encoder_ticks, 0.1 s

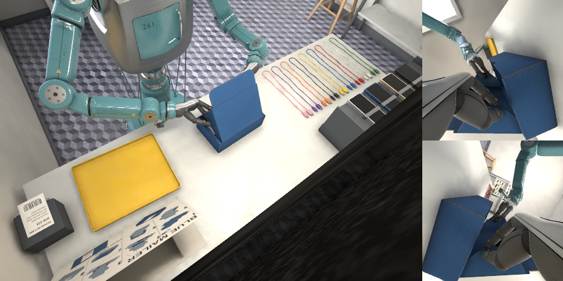R joints 55 44 -79 103 44 3 -62, 534 -40 107, 87 38 -31, -35 93 14, 0, tips 16 37 123, 21 49 125, 4 52 122. L joints 14 25 -7 105 86 -51 -130, 537 160 107, 88 -30 -36, 28 95 -11, 0, tips 16 -38 123, 21 -50 125, 5 -52 122. Torso joints 265. Base. Camera 928 -397 890, -36 34 -87, 61 79 6
2676,2550,1150,3223,2545,2080,1348,0,16,37,123,21,49,125,4,52,122,2208,2337,1968,3238,3029,1464,564,0,16,-38,123,21,-50,125,5,-52,122,265,0,0,2048

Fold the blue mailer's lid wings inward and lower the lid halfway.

2736,2549,1033,3160,2506,2218,1359,0,18,60,114,19,27,113,4,49,121,2190,2324,1979,3207,3080,1458,461,0,17,-59,114,19,-27,112,5,-50,121,265,0,0,2048
